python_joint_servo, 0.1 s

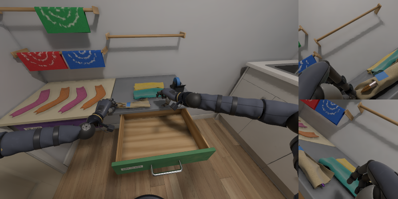R joints 92 47 -104 105 28 -20 71, 622 -70 856, 36 37 -86, 71 49 51, 31, tips 15 15 125, 15 80 126, 6 44 75, -10 40 66, -21 39 60. L joints 79 64 -107 120 -34 -50 118, 594 211 838, 74 -19 -64, -63 10 -77, 0, tips 14 -42 125, 21 -49 125, 4 -53 126, -12 -48 121, -28 -49 109. Torso joints 535. Base. Head 0 39. Camera 136 0 1258, 78 0 -63, 0 -100 0
right.servo_j([1.603, 0.814, -1.820, 1.829, 0.496, -0.351, 1.235])
right.gripper.move(0.031)
right.move_thumb(0.015, 0.015, 0.125)
right.move_index(0.015, 0.080, 0.126)
right.move_middle(0.006, 0.044, 0.075)
right.move_ring(-0.010, 0.040, 0.066)
right.move_little(-0.021, 0.039, 0.060)
left.servo_j([1.375, 1.120, -1.874, 2.095, -0.590, -0.869, 2.057])
left.gripper.move(0.000)
left.move_thumb(0.014, -0.042, 0.125)
left.move_index(0.021, -0.049, 0.125)
left.move_middle(0.004, -0.053, 0.126)
left.move_ring(-0.012, -0.048, 0.121)
left.move_little(-0.028, -0.049, 0.109)
torso.move(0.535)
base.move(0.000, 0.000, 0.000)
head.move(-0.001, 0.681)

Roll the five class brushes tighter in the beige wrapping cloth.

right.servo_j([1.620, 0.769, -1.827, 1.846, 0.486, -0.485, 1.307])
right.gripper.move(0.018)
right.move_thumb(0.015, 0.024, 0.125)
right.move_index(0.015, 0.068, 0.126)
right.move_little(-0.022, 0.039, 0.059)
left.servo_j([1.379, 1.120, -1.877, 2.096, -0.587, -0.869, 2.057])
left.move_thumb(0.016, -0.052, 0.122)
left.move_index(0.020, -0.045, 0.123)
left.move_middle(0.004, -0.049, 0.124)
left.move_ring(-0.012, -0.048, 0.122)
torso.move(0.534)
